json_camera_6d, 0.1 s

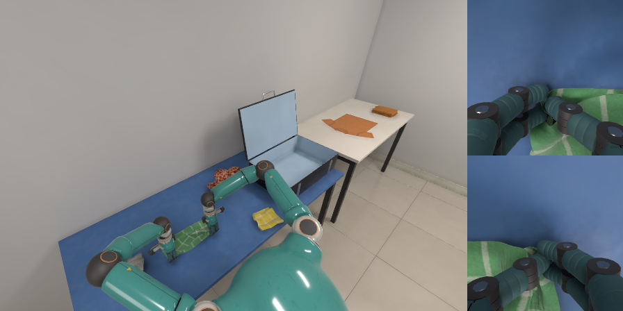R -115 399 1188, 2 82 57, 63 43 -64, 0, tips 0 -4 145, 12 1 147, -12 4 147. L -300 483 1066, 1 82 57, -65 -42 63, 0, tips 0 9 146, 12 -5 148, -12 -5 148. Base. Camera 1011, -1 -83 -56
{"right": {"position": [-0.115, 0.399, 1.188], "rotation": [0.776, -0.371, 0.510, 0.631, 0.433, -0.644], "gripper": 0.000, "thumb": [0.000, -0.004, 0.145], "index": [0.012, 0.001, 0.147], "middle": [-0.012, 0.004, 0.147]}, "left": {"position": [-0.300, 0.483, 1.066], "rotation": [-0.757, 0.376, -0.535, -0.654, -0.424, 0.627], "gripper": 0.000, "thumb": [0.000, 0.009, 0.146], "index": [0.012, -0.005, 0.148], "middle": [-0.012, -0.005, 0.148]}, "base": [0.000, 0.000, 0.000]}

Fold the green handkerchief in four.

{"right": {"position": [-0.115, 0.400, 1.188], "rotation": [0.776, -0.372, 0.510, 0.631, 0.431, -0.645], "gripper": 0.000, "thumb": [0.000, 0.029, 0.121], "index": [0.012, -0.026, 0.130], "middle": [-0.012, -0.023, 0.130]}, "left": {"position": [-0.300, 0.486, 1.068], "rotation": [-0.757, 0.376, -0.535, -0.654, -0.422, 0.628], "gripper": 0.000, "thumb": [0.000, -0.012, 0.135], "index": [0.012, 0.011, 0.139], "middle": [-0.012, 0.011, 0.139]}, "base": [0.000, 0.000, 0.000]}
